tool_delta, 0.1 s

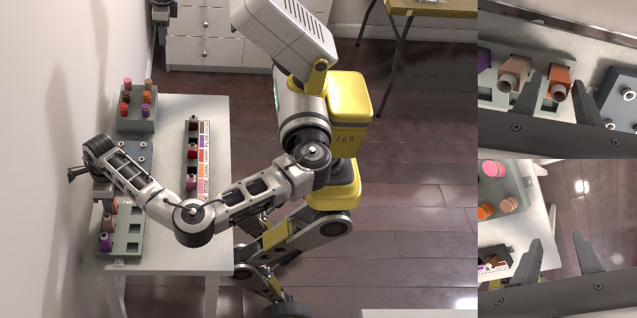R -160 949 1277, 0 100 0, -3 0 100, 40. L -251 1093 753, 0 100 0, -3 0 100, 40. Base. Camera 1153, 6 76 64, 100 -8 0

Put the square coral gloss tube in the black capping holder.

R500500500500500500500 L500501503500500500500 B500500500
